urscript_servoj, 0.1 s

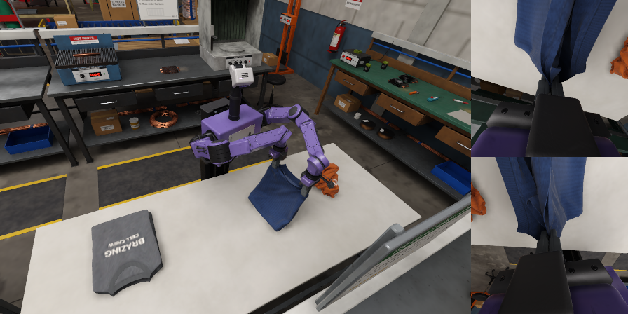R joints 124 18 81 105 -29 -98 116, 374 33 1073, 2 4 -100, -5 -100 -4, 6. L joints 126 -1 47 58 114 97 7, 585 19 1058, 0 0 -100, 5 100 0, 8. Torso joints 728. Base. Camera 847 -749 1909, -53 52 -67, 66 75 7
servoj([2.1715, 0.3064, 1.4160, 1.8403, -0.4985, -1.7071, 2.0330]) # right
rq_move(239) # right
servoj([2.1947, -0.0204, 0.8274, 1.0047, 1.9839, 1.6949, 0.1271]) # left
rq_move(233) # left
set_torso([0.728])
set_base([0.000, 0.000, 0.0000])

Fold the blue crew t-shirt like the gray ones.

servoj([2.2201, 0.3223, 1.4503, 1.8190, -0.3950, -1.8029, 1.9806]) # right
rq_move(236) # right
servoj([2.2444, -0.0163, 0.8218, 0.9831, 1.9861, 1.7691, 0.1489]) # left
rq_move(235) # left
set_base([0.000, 0.000, 0.0002])
